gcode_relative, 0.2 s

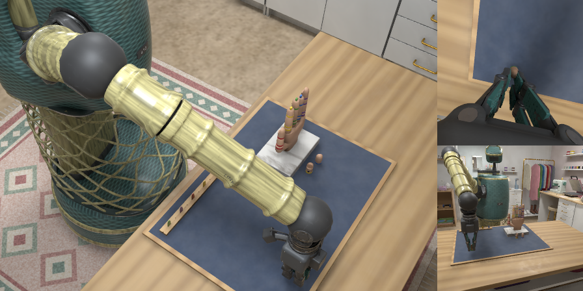R 855 -451 69, 2 0 -100, 21 98 0, 10. Camera 912 -982 1168, -26 56 -79, 90 43 1

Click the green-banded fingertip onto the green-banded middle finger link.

G91 G1 X-13.6 Y36.1 Z33.7 A-0.2 B0.0 C3.8 S0.0
